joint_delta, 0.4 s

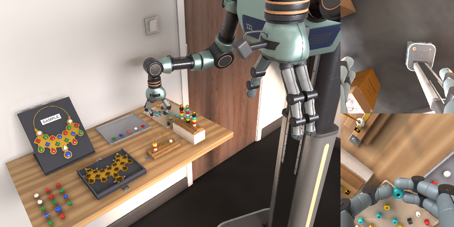R joints -3 24 99 24 -95 28, 400 -358 97, 0 0 -100, 91 -41 0, 6, tips 0 -14 129, 12 4 129, -12 13 131. L joints 16 99 128 -73 97 -52, 349 384 496, 0 0 -100, 0 -100 0, 126, tips 0 75 145, 12 -74 147, -12 -74 147. Torso joints 896. Base. Camera 630 745 739, -22 -84 -49, -95 29 -8

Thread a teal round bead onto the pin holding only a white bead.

R494326552324446587494t500502499i500500500m500496498 L500501500501499500500 B500500500
